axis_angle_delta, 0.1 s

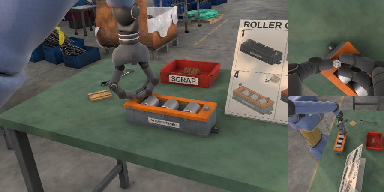R 618 -94 920, 0 0 -100, 84 -55 -1, 10, tips 0 -17 159, 15 16 160, -15 16 160. Base. Camera 63 -713 1306, 63 65 -42, 69 -72 -8

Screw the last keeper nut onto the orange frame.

position: 0.1 -0.1 0.0; rotation: -0.04 -0.05 -1.00 2.4; gripper: 0.3; thumb: 0.0 0.2 0.0; index: 0.0 -0.5 0.0; middle: 0.0 -0.5 0.0
base: 0.0 0.0 0.0
